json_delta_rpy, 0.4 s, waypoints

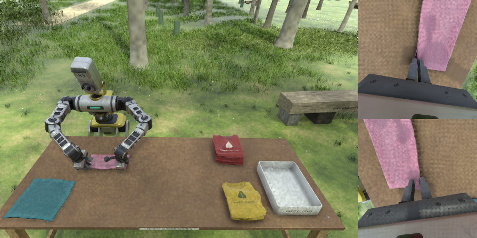R 487 27 768, -37 17 -91, 93 1 -37, 16. L 489 236 767, -38 -16 -91, -93 4 37, 5. Base. Camera 1523 551 1803, -84 3 -54, 3 100 2

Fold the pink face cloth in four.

{"right": {"position": {"x": 18.9, "y": -11.9, "z": 34.7}, "rotation": {"roll": 0.2, "pitch": -6.2, "yaw": -0.2}, "grip": 0.23}, "left": {"position": {"x": 10.6, "y": -6.7, "z": 34.9}, "rotation": {"roll": 1.0, "pitch": -5.8, "yaw": 2.5}, "grip": 0.23}, "base": {"forward": -0.5, "left": 0.0, "turn_left": 0.0}}
